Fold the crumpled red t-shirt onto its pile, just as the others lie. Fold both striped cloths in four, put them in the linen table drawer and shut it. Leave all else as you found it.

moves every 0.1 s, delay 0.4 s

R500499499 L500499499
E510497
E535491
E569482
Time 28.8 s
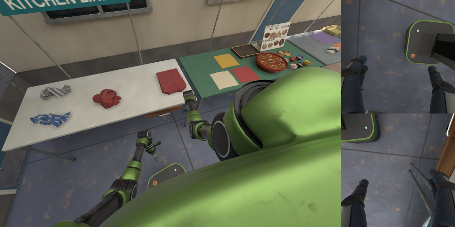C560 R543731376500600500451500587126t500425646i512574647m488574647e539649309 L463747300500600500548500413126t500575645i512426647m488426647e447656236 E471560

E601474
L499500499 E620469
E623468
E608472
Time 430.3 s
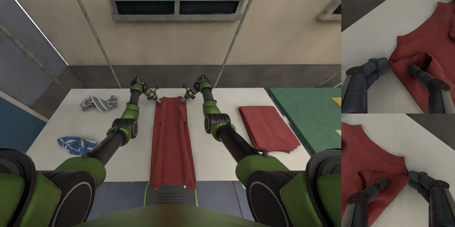C556 R528681411471589535570495571043t500469646i512529647m488530647e555623317 L473681408529589535572505430044t500531646i512470646m488470646e444627313 E500555

R497499496t500506500i500494500m500495500 L503499496t500495500i500504500m500505500
R497500496t500506500i500494500m500494500 L503499496t500496500i500504500m500505500
R497500496t500507500i500494500m500494500 L503499496t500496500i500504500m500505500
R497500496t500507500i500494500m500494500 L503499496t500495500i500504500m500505500
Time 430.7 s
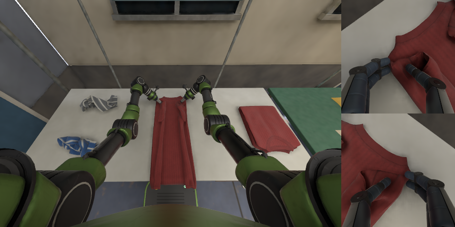C556 R527681410471589535570495571029t500477646i512522647m488523647e555624316 L474681407528589535572505430030t500524646i512475646m488477646e444628313 E500555

R497500496t500507500i500494500m500494500 L503499496i500504500m500505500
R497500496t500507499i500494499m500494499 L503500496t500496500i500504500m500505500
R497500496t500507499i500494499m500494499 L503500496t500495500i500504500m500505500
R497500496t500507499i500494499m500494499 L503499496t500495500i500504500m500505500
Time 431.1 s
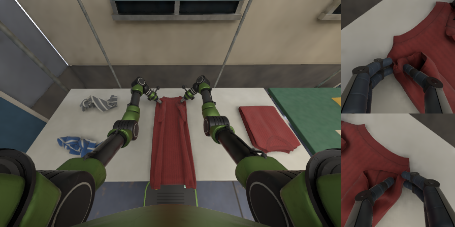C556 R526681409471589535570495571016t500484646i512515647m488518647e554625315 L474681406528589535572505430020t500518645i512480646m488483646e445629312 E500555

R498500496t500506500i500495500m500495500 L503499496t500495500i500504500m500505500
R498500496t500506500i500495500m500495500 L503499496t500495500i500504500m500506500
R497500495t500501499i500493499m500494499 L503500496t500495500i500505500m500506499
Rm500492499 Lt500494500i500505500m500507499
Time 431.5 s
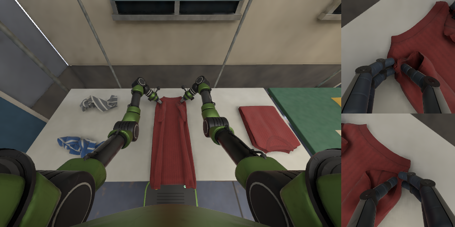C556 R525681408471589535570495571002t500491646i512508647m488512647e554626314 L475681405528589536572505430010t500513645i512484646m488488647e445630311 E500555

R498501496 L502500497t500493499i500505500m500508499
Rm500492499 Lt500498499i500506500
R499501498m500492499 Li500507499m500504498
Rt500509496i500493497m500493497 Li500509498
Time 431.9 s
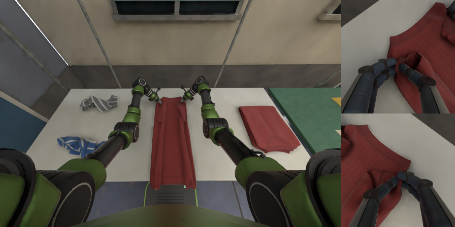C556 R524681407471589535570495571000t500493647i512507648m488511648e553627313 L476681404528589536572505430002t500509646i512488647m488491648e445631310 E500555

Rt500522489i500483492m500483492 Li500509499
Rt500532479i500475485m500475485
Rt500534476i500473483m500473483 Lt500484492i500511494m500513494
Rt500533477m500473484 Lt500472484i500520488m500523489
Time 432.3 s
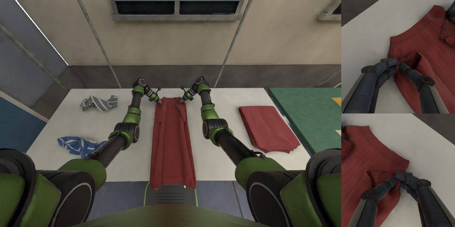C556 R524681407471589535570495571000t500490647i512504648m488507648e553628313 L477681404528589536572505430001t500510647i512491648m488492649e446632310 E500555

Lt500464476i500527483m500530484
Rt500531479i500481488
Lt500469480i500525486m500525486
Lt500474485i500520489m500521489
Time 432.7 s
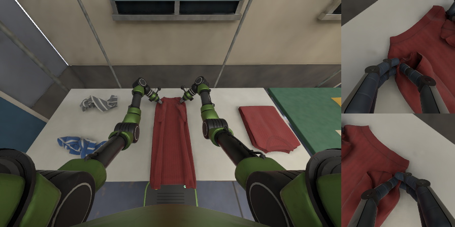C556 R523681407471589535570495571000t500493646i512501646m488506647e553628313 L477681404528589536572505430000t500510647i512494648m488492648e446632310 E500555

R500500498 Lt500479489i500516492m500516492
R500498497501500500500 L500498498501500500500t500480490i500515493m500515493
R500496495502500500500 L500496496502500500500t500477488i500518491m500518491
R500492493504500500500 L500492493504500500500t500478489i500517492m500517492
R500487490505499500500t500529481i500483489m500475486 L500488490505501500500t500482491i500514493m500514493
R500484487507498500500t500524487i500487493m500479490 L500484487507501500500t500481491m500515493
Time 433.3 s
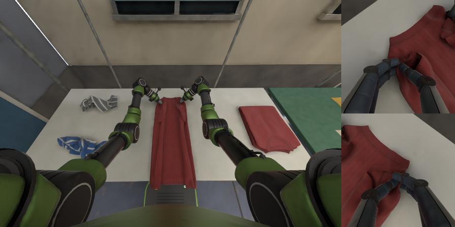C556 R523681407471589535570495571000t500494645i512496644m488507647e553628313 L477681404528589536572505430000t500509646i512494647m488494647e446632310 E500555

R500482485508498500500t500518491i500491495m500484493 L500482484508502500500t500480490i500515493
R500482483509497501500t500516492i500493496m500486494 L500481483509503500500m500516492
R500481482510497501500 L501481483510504500500t500479489i500516492
R500481482510496501500 L501481482510504500500t500478489m500517492
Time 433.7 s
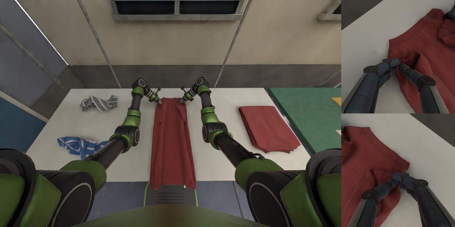C556 R523679405471588538570492571000t500494645i512496644m488507647e553631309 L477679402528588539571508430000t500509646i512494647m488494647e446634306 E500555

R500482482510495500500 L501482482510504500500t500478488i500517491
R500483483509496500500 L500483483509504500500t500477488m500518491
R500485485508496500500 L500485485508504500500i500518491
R500488488506497501500 L500488489506503500500t500476487m500519491
